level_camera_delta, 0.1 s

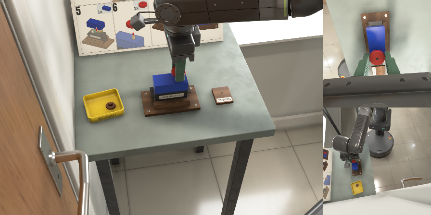R 27 630 666, 0 100 0, -16 0 99, 32. Camera 739, -1 75 66, 100 2 0

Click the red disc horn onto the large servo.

R500504500500500500489
